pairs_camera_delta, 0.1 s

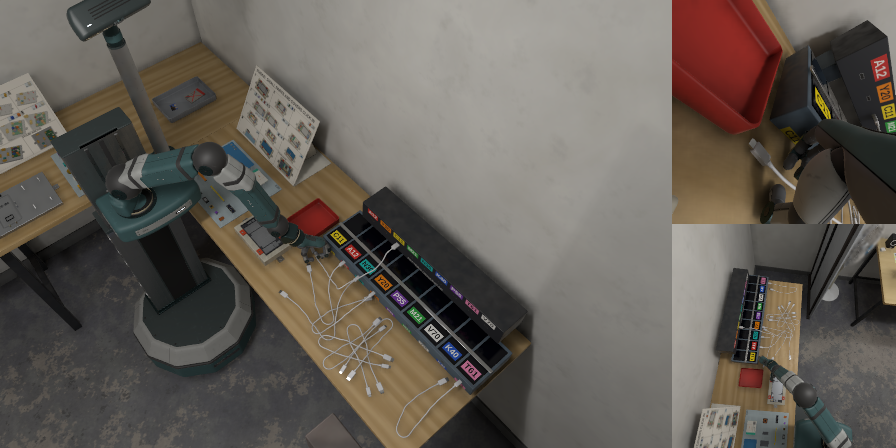R -65 134 1988, 13 80 58, 95 -26 15, 12, tips 18 27 107, 18 66 108, 6 43 74. Base. Camera 1703, -3 -57 -82

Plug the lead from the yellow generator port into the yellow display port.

position x=-1 y=-1 z=+1 rotation rx=+1.4 ry=+0.7 rz=+1.3 grip=+1 thumb thumb_x=+0 thumb_y=+0 thumb_z=+0 index index_x=+0 index_y=+2 index_z=+1 middle middle_x=+0 middle_y=+0 middle_z=+0 | base forward=+0 left=+0 turn_left=+0.0
